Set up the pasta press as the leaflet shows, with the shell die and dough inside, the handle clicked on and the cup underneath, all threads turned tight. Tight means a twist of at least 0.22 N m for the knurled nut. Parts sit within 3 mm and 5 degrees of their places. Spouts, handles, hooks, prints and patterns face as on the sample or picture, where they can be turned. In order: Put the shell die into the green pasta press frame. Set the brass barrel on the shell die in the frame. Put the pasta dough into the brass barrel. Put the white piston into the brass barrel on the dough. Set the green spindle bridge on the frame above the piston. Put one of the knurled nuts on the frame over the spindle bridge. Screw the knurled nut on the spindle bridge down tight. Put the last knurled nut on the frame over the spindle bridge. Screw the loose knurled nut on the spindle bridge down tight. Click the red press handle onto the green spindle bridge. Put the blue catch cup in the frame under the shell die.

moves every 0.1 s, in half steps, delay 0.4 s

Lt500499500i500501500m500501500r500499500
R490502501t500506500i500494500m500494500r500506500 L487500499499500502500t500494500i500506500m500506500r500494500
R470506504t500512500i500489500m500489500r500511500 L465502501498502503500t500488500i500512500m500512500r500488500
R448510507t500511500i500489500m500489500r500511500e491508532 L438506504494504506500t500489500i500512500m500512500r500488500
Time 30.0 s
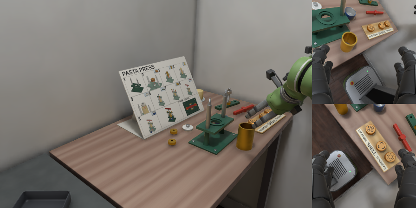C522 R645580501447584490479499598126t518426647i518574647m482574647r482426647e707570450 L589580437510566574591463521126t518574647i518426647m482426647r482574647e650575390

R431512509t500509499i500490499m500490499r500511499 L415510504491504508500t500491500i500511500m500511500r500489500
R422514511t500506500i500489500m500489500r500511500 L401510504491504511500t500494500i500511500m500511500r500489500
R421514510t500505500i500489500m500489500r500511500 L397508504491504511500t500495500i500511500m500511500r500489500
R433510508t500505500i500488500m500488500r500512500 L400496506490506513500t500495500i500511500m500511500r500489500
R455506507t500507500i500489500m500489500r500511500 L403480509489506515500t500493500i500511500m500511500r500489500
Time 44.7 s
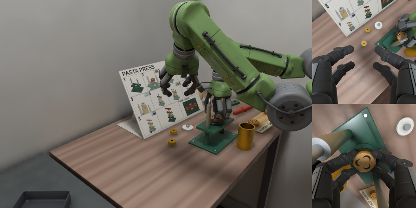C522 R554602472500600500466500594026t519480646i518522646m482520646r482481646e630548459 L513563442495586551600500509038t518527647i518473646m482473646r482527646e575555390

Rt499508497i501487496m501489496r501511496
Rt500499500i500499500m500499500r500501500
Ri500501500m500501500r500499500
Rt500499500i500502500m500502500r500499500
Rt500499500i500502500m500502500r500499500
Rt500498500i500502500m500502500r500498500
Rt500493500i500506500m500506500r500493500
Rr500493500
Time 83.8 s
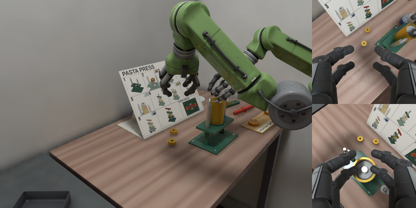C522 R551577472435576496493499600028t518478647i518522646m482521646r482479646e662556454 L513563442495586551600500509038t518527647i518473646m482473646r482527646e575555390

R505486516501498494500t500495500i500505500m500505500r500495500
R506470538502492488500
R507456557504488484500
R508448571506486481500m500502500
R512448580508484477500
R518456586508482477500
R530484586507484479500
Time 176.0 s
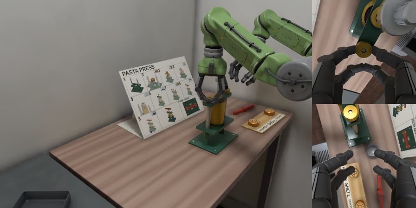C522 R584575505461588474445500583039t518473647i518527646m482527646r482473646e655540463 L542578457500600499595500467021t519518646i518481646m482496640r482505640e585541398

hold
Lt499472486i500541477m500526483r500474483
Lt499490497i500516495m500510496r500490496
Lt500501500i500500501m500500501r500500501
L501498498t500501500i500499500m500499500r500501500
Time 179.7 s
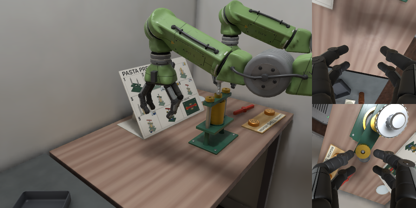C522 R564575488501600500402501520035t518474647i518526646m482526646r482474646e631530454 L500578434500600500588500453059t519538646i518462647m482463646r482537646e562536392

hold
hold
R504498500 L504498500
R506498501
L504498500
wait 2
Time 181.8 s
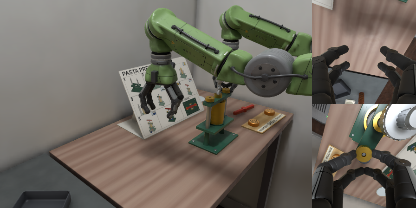C522 R565578488500600500402500520022t518481646i518519646m482505640r482495640e632532454 L500578434500600500588500453059t519538646i518462647m482463646r482537646e562536392

R507496499500530500500
R505496498500526500500
R504498498502518501500
hold
R503498499500504500500
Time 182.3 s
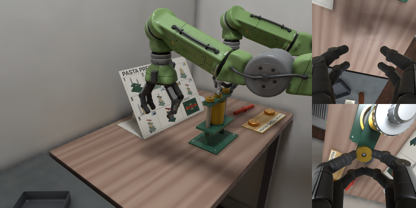C522 R565578488500600499406500535021t517482646i518519646m482505640r482495640e633532454 L500578434500600500588500453059t519538646i518462647m482463646r482537646e562536392

hold
hold
Rt501520491i500471487m500483490r500518490
Rt500501500i500499500m500499500r500501500
Rt500499500i500501500m500501500r500499500
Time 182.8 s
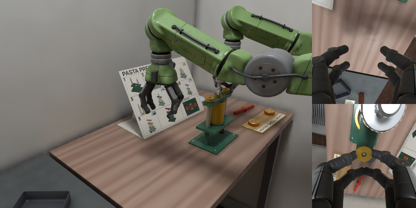C522 R566578488500600500412500547021t517482646i518519646m482505640r482495640e634531453 L500578434500600500588500453059t519538646i518462647m482463646r482537646e562536392

R503498499t500499500i500501500m500501500r500499500
Rt500499499i500501499m500501499r500499499
Rt500498500i500502500m500501500r500498500
Rt500497500i500503500m500503500r500497500
Rm500502500
Rt501499500i500501500m500507502r500493502
Rm500511503r500490503
Rt501500500m500512504r500489504
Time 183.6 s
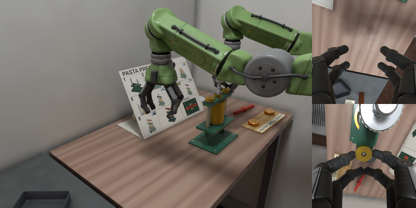C522 R566578488500600500412500548029t517478646i518523646m482508641r482492641e634531453 L500578434500600500588500453059t519538646i518462647m482463646r482537646e562536392

Rt501500500m500509503r500491503
Rm500506502r500494502
hold
Rm500502501r500498501
R503488499
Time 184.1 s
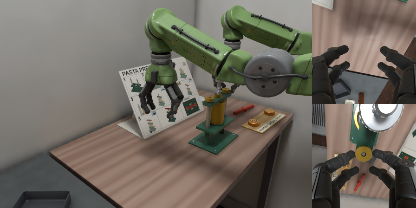C522 R566578488500600500412500548032t518476646i518524646m482520645r482481645e634531453 L500578434500600500588500453059t519538646i518462647m482463646r482537646e562536392

R503470499
R510462510500502500500t500504500i500496500m500496500r500505500
R528468532500508500500m500495500
R540494550500512500500t500504500i500496500
R550530563500514500500t500508497i500489496m500488496r500512496
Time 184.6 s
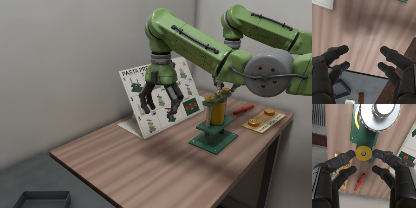C522 R566576488500600500412500548032t518476646i518524646m482524646r482476647e634530453 L500578434500600500588500453059t519538646i518462647m482463646r482537646e562536392

R554554567500516500500t500501500i500499500m500499500r500501500e521540528 Le496496502
R553558569500516500500i500501501r500498501
R552558566500516500500
R550558565502518501500
R550558565502518501500
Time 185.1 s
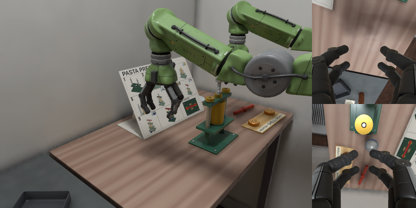C522 R575576499500600500417500556016t518484645i518516645m482515645r482485645e637529457 L500578434500600500588500453059t519538646i518462647m482463646r482537646e562536392

R552558566502516501500
R552558566501516498500
R552556566503516499500
R550556565502516501500
R548554562502516501500
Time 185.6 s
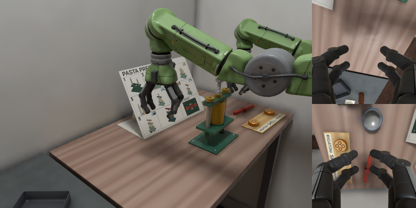C522 R589592518500600499427500569022t518481646i518519646m482519646r482481647e644538464 L500578434500600500588500453059t519538646i518462647m482463646r482537646e562536392

R541546553502512501500
R531534538502510501500
R519520523
R509506508
hold
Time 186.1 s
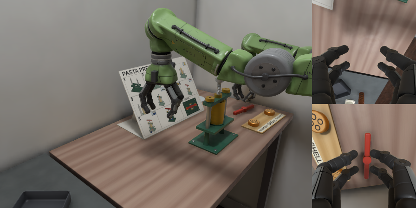C522 R602608536500600499438501579022t518481646i518519646m482519646r482481647e648543473 L500578435500600500588500453059t519538646i518462647m482463646r482537646e562536392

hold
hold
hold
hold
R499498497
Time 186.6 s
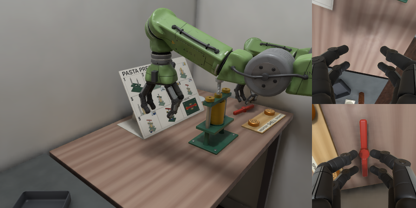C522 R606612541500600500441500581022t518481646i518519646m482519646r482481647e649544477 L500578434500600500588500453059t519538646i518462647m482463646r482537646e562536392

hold
R499498497
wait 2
R504516498
R504534498
R503538499
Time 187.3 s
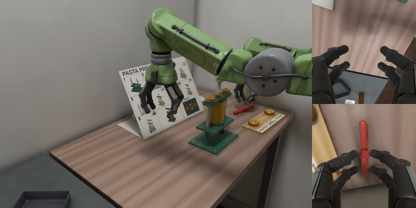C522 R605612541500600500441500581022t518481646i518519646m482519646r482481647e649544477 L500578434500600500588500453059t519538646i518462647m482463646r482537646e562536392

R503534499
R504530498
R502522497
R501512498
hold
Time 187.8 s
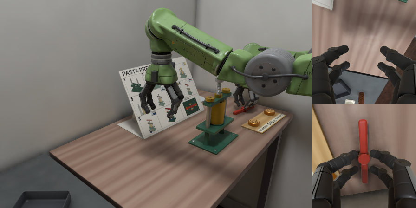C522 R605619541500600499441500581022t518481646i518519646m482519646r482481647e649545477 L500578434500600500588500453059t519538646i518462647m482463646r482537646e562536392

hold
hold
Rt500502500i500498500m500498500r500503500
Rt500504500i500495500m500496500r500505500
Rt500504500m500495500r500506500
Rt500504500i500495500m500495500r500506500
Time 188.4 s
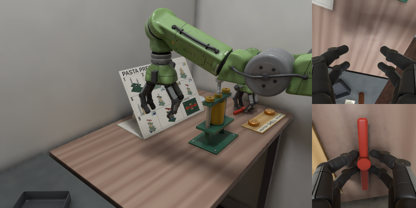C522 R605624541500600500441500581022t518481646i518519646m482519646r482481647e649547478 L500578434500600500588500453059t519538646i518462647m482463646r482537646e562536392

Rt500504500i500495500m500495500r500506500
R502498497t500507497i500489496m500490496r500511495
Rt500520490i500470484m500470484r500530483
Rt500531480i500456468m500456468r500544467
R501496498t500533478i500454464m500453464r500546464
R501488498m500454465
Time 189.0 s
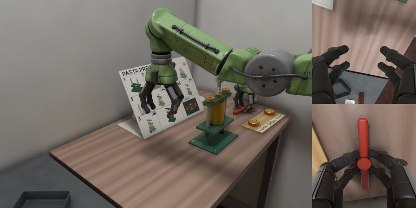C522 R605623541500600500441500581013t518485647i518515647m482515647r482486648e649547478 L500578434500600500588500453059t519538646i518462647m482463646r482537646e562536392

R501478498t500531480
R502466497
R502456497r500545466e498496499 Le496496502
R501456498
R501464498
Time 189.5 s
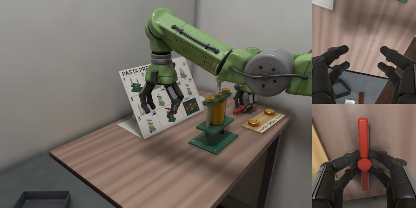C522 R605622541500600500441500581009t518488645i518513646m482514646r482488646e649547477 L500578435500600500588500453059t519538646i518462647m482463646r482537646e562536392

R503478499
hold
hold
hold
R498474496501498498500
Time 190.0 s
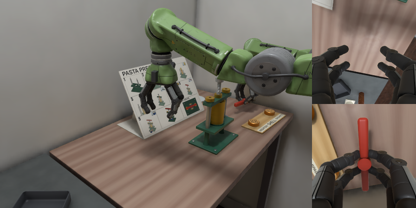C522 R605612541500600500441500581009t518488645i518513646m482514646r482488646e649545476 L500578434500600500588500453059t519538646i518462647m482463646r482537646e562535392

R489450491
R469436478500498500500
R448432466499496502500
R438432460500492500500
R433434455500492500500
R435434449500494500500
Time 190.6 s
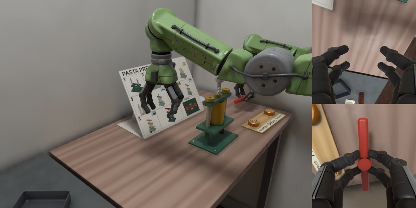C522 R604607540500600500440500580009t518488645i518513646m482514646r482488646e649543476 L500578435500600500588500453059t519538646i518462647m482463646r482537646e562535392

R442432444500494500500
R448432438
R452434434499496502500e475468475
R456432431499496502500e474470476
R456434431499496502500
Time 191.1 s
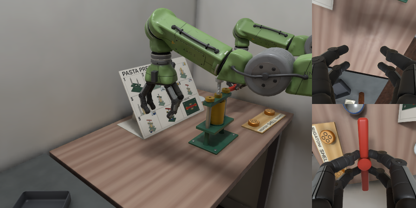C522 R587589529500600501436499577009t518488645i518513646m482514646r482488646e641534473 L500578434500600500588500453059t519538646i518462647m482463646r482537646e562535392

R455434433500496500500
R456436431498496499500
R456438427498496499500
R458444423500494500500e473468471
R461452416499494502500e475482467
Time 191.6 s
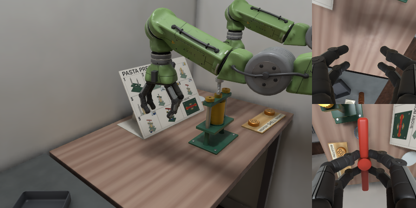C522 R573571512499600501433498574009t518488645i518513646m482514646r482488646e634524465 L500578434500600500588500453059t519538646i518462647m482463646r482537646e562535392

R466464410499494502500
R472476408499492502500e484488459
R476486413500492500500e485498462
R484502438e486510476 Le496498502
R493514464499498502500
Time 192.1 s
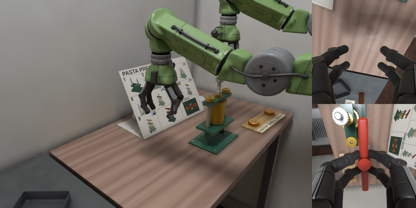C522 R560555491499600501429498571009t518488645i518513646m482514646r482488646e628515456 L500578434500600500588500453059t519538646i518462647m482463646r482537646e562535392

R499514486
hold
hold
hold
hold
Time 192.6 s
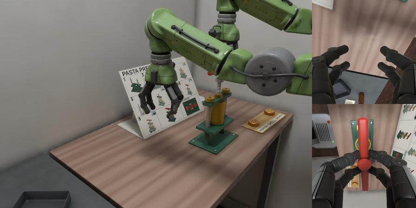C522 R554554472498600502426498567009t518488645i518513646m482514646r482488646e625515448 L500578434500600500588500453059t519538646i518462647m482463646r482537646e562535392

Ri500454464m500454464r500544467
R506498501
hold
hold
hold
R504506500
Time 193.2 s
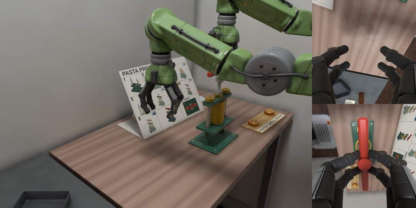C522 R553555471498600501426497567009t518488645i518513646m482514646r482488646e625516447 L500578434500600500588500453059t519538646i518462647m482463646r482537646e562535392

R506514501501498503500
R506518501
R504516500
hold
hold
hold
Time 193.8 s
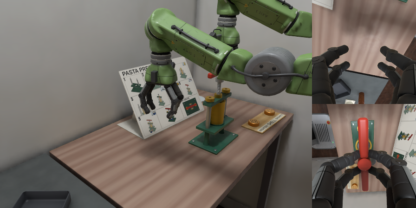C522 R554556472497600501425497567009t518488645i518513646m482513646r482488646e626518447 L500578434500600500588500453059t519538646i518462647m482463646r482537646e562535392

R504508500
R504516500
R504520500
R504528500
R504536500t500530482m500454465
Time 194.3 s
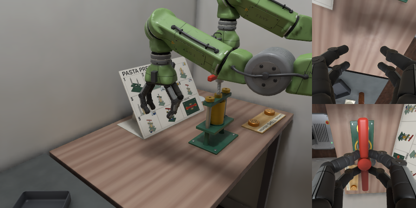C522 R554559472497600501425496566009t518488645i518513646m482514646r482488646e626519447 L500578434500600500588500453059t519538646i518462647m482463646r482537646e562535392

R504542500t500531480i500454465m500455466r500545466
R504542500
hold
hold
R504546500
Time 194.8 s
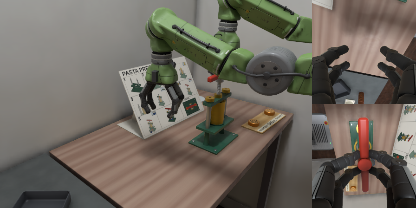C522 R554560472495600502425495566009t518488645i518513646m482514645r482488645e627521447 L501577434500600500588500453059t519538646i518462647m482463646r482537646e562535392

R504550500
hold
R502550501
hold
hold
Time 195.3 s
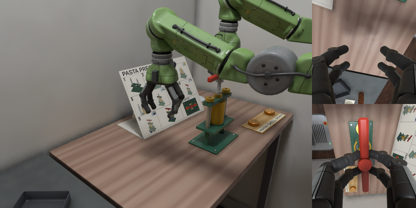C522 R554560472494600502425494566009t518489644i518514645m482514645r482489644e627522447 L501577434500600500588500453059t519538646i518462647m482463646r482537646e562535392

R503540502
R503530502
R502520501
R504510500
R504500500
R504494500
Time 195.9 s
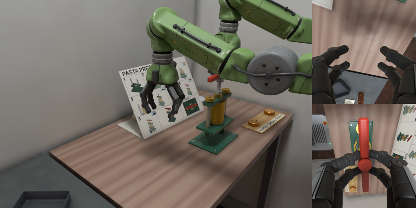C522 R554560472494600502425494566009t518489644i518514645m482514645r482489644e626522448 L501577434500600500588500453059t519538646i518462647m482463646r482537646e562535392

R504492500
hold
hold
hold
R504496500
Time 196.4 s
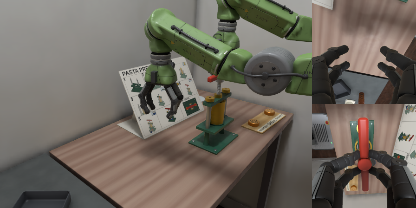C522 R554560472497600501425497566009t518488644i518513645m482514645r482488645e627520447 L500578434500600500588500453059t519538646i518462647m482463646r482537646e562535392

R504498500t500524487i500463477m500463478r500536477
Rt500509496i500486494m500486494r500514494
Rt500499500i500500501m500500501r500500501
Rt500499500i500501500m500501500r500499500
Rt500499500i500501500m500501500r500499500
Rt500499499i500501499m500501499r500499499
Rt500499499i500501499m500501499
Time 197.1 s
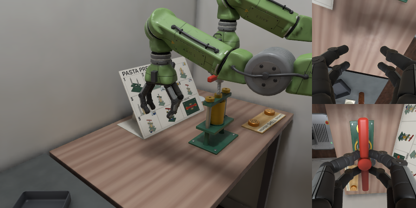C522 R554559472496600502425496566011t518487645i518514646m482515646r482488646e627520447 L500578434500600500588500453059t519538646i518462647m482463646r482537646e562535392

Rt500499499r500499499
R503500499t500499500
Rt500501500
Rt500499501i500502501r500497501
Rt500498502m500502501r500496501
Rt500497502
Rt500495501i500504500m500504501r500495501
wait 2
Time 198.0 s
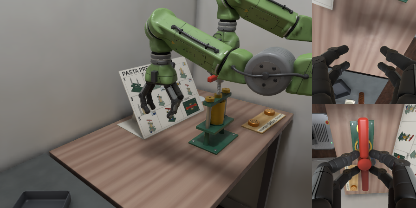C522 R554559472497600501425496566018t518484645i518518646m482517645r482483646e627520447 L500578434500600500588500453059t519538646i518462647m482463646r482537646e562535392

Rm500502500
Rt500499500
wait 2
R504478500
R504452500
R505430507499502502500e491454508
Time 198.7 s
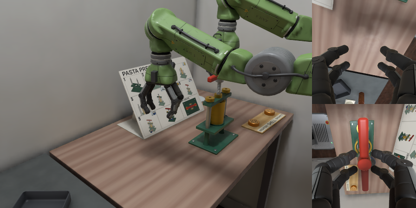C522 R554560472497600501425496566028t518478646i518522646m482522646r482478647e627520447 L500578434500600500588500453059t519538646i518462647m482463646r482537646e562535392

R511424520499506502500t500497500i500503500m500503500r500496500e496450516 Le496504502
R521450551496516507500t500491500i500509500m500509500r500491500e509472528
R532484581495524513500t500486500i500514500m500514500r500486500e523502541
R537508597494528515500t500484500i500517500m500517500r500483500
R537520597494528515500
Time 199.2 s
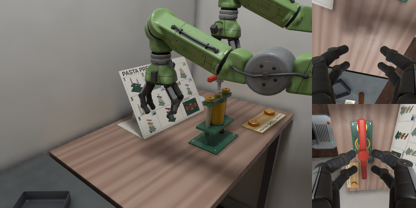C522 R554548473496600501426496567028t518478646i518522646m482522646r482478647e626513448 L500578434500600500588500453059t519538646i518462647m482463646r482537646e562535392

R537528588494528515500
R540532576496530516500
R540538550496532516500
R542544528496532516500
R541548517495530518500
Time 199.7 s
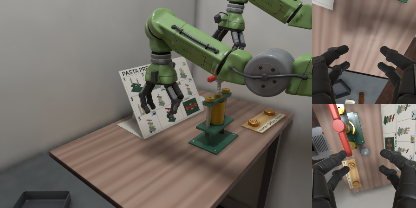C522 R562547496484599498444493583065t518459646i518540646m482540647r482460647e633513458 L500578435500600500588500453059t519538646i518462647m482463646r482537646e562536392

R541550509493530517500
R534560505493532517500
R524572502494530515500
R511586497494530515500
R499598493494528515500
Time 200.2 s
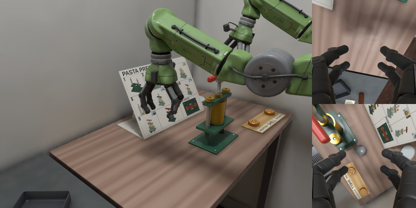C522 R572559507468595500473491596067t518459646i518542646m482542646r482458647e645527460 L500578434500600500588500453059t519538646i518462647m482463646r482537646e562536392

R494602490495528513500
R494600490495526513500
R494596490497524514500
R496590491498522512500
R498572492498514508500
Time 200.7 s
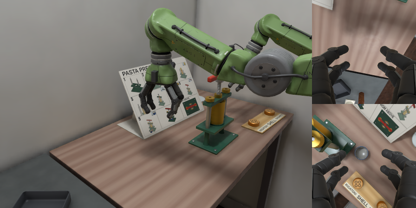C522 R575582507456589505502496600067t518459646i518542646m482542646r482458647e657543453 L500578434500600500588500453059t519538646i518462647m482463646r482537646e562536392

R500550496
R501526498
R501508498
hold
hold
